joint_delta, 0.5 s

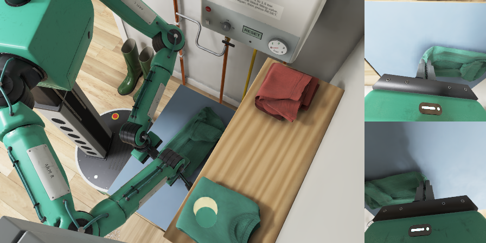R joints 76 50 -115 106 67 -55 -86, 501 -260 967, 5 6 -100, -48 -87 -8, 4. L joints 53 -9 -99 86 38 -85 71, 400 -208 968, 26 -4 -96, 48 88 9, 4. Torso joints 888. Base. Camera 644 -533 2142, -14 38 -91, 98 21 -6

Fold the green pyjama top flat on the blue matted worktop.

R538420499512456408608497 L524600517624461535508498 B500500500
